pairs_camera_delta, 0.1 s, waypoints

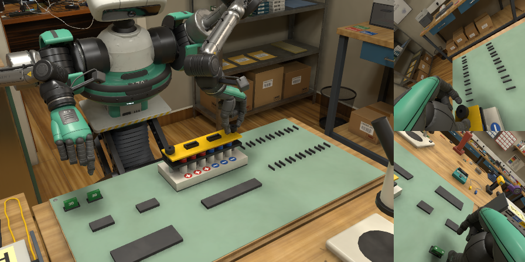R -249 77 872, 7 90 42, 50 33 -80, 19, tips 15 23 125, 15 71 125, 6 44 74, -10 40 66, -22 39 59. L 95 -13 1017, 2 87 49, -66 38 -65, 18, tips 15 -24 124, 15 -71 125, 7 -43 74, -10 -40 66, -22 -39 60. Base. Camera 1475, -3 -87 -49

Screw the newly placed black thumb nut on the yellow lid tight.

R: position x=+1 y=+0 z=+0 rotation rx=+0.0 ry=+0.6 rz=-0.1 grip=-1 thumb thumb_x=+0 thumb_y=+0 thumb_z=+0 index index_x=+0 index_y=+1 index_z=+1 middle middle_x=+0 middle_y=+0 middle_z=+0 ring ring_x=+0 ring_y=+0 ring_z=+0 little little_x=+0 little_y=+0 little_z=+0 | L: position x=-1 y=+1 z=+0 rotation rx=+0.0 ry=+1.1 rz=+0.5 grip=-6 thumb thumb_x=+0 thumb_y=-4 thumb_z=+0 index index_x=+0 index_y=+4 index_z=+0 middle middle_x=+0 middle_y=-1 middle_z=+0 ring ring_x=+0 ring_y=+0 ring_z=+0 little little_x=+1 little_y=+0 little_z=-1 | base forward=+0 left=+0 turn_left=+0.0
